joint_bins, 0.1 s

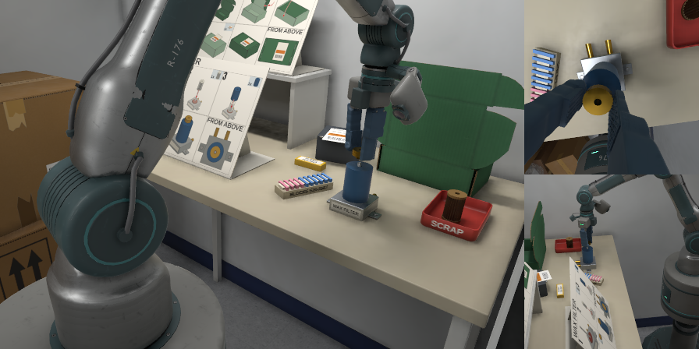R joints 13 23 97 0 61 -166, 555 -124 140, -1 0 -100, -46 -89 0, 32. Torso joints 117. Camera -201 -416 432, 74 54 -41, 60 -80 3

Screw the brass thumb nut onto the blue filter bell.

128 128 128 128 128 128 78 128
